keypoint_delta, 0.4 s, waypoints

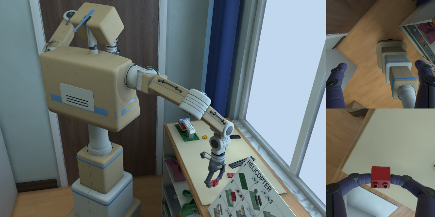R 258 934 1047, 0 100 0, 71 0 71, 26, tips 0 -22 129, 0 21 130. L -290 676 1722, 0 100 0, 89 0 -46, 126, tips 0 75 146, 0 -74 147. Base. Camera 1857, 1 46 89, 100 -3 0

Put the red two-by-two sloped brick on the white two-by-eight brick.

R491490560530500501466500499t500515492i500477487 L500500500499500501499500501 B500500500
